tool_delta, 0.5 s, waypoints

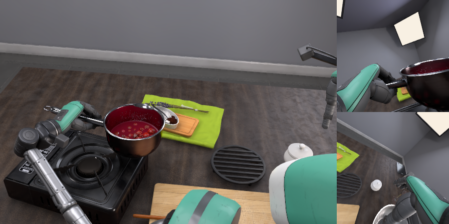R 404 482 681, 0 100 0, 44 0 90, 96, tips 15 -12 123, 21 106 124, 4 106 125, -13 107 122, -28 104 102. L -179 642 814, 60 65 47, -16 67 -72, 0, tips 15 -40 122, 21 -49 124, 5 -46 122, -12 -48 122, -28 -48 109. Camera 831, 2 59 80, 100 -4 0

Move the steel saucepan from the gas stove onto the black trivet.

R499499499500500500500 L577476575502501496500t507471486i498517492m499503499r500500500l500501499
